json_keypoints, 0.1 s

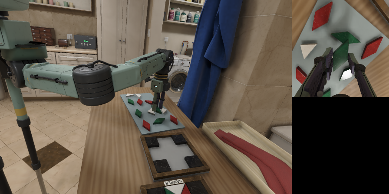R 753 -52 80, 1 1 -100, -77 -64 -1, 33. Base. Camera 468 -664 422, 31 86 -40, 95 -30 10
{"arm": {"points": [752.6, -53.1, 200.4, 773.9, -35.4, 80.6, 732.9, -69.4, 80.1]}, "base": [0.0, 0.0, 0.000]}

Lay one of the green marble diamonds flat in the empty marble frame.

{"arm": {"points": [742.7, -106.9, 201.0, 759.8, -92.5, 81.0, 724.9, -121.8, 81.1]}}
